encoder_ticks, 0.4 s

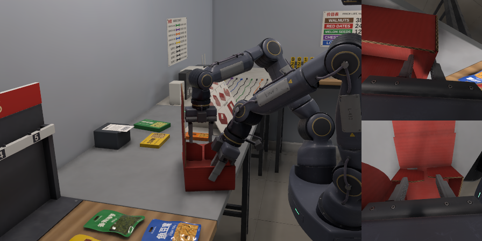R joints -4 32 23 83 -31 77 -63, 497 -116 87, 1 0 -100, -99 -12 -1, 59. L joints -40 18 -17 117 -42 34 60, 458 102 53, 46 -2 -89, -10 99 -7, 33. Torso joints 373. Base. Camera 477 1136 545, 7 -95 -29, -100 -7 -2
2003,2417,2307,2990,1693,2927,1331,59,1596,2255,1859,3375,1568,2435,2728,33,373,0,0,2048

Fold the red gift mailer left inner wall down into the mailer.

1994,2426,2305,2993,1693,2926,1345,60,1585,2271,1845,3373,1537,2459,2739,14,372,0,0,2047
